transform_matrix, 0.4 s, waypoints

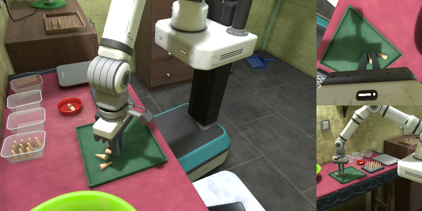R 563 337 39, 0 0 -100, 82 57 -1, 14. Base. Camera 715 721 506, -46 -64 -62, -83 56 4
matrix: -0.569 0.822 -0.005 0.563 0.822 0.569 -0.003 0.337 0.000 -0.006 -1.000 0.039; gripper: 0.014
base: 0.000 0.000 0.000

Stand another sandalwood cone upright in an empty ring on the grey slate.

matrix: -0.572 0.820 -0.005 0.561 0.820 0.572 -0.005 0.338 -0.001 -0.007 -1.000 0.017
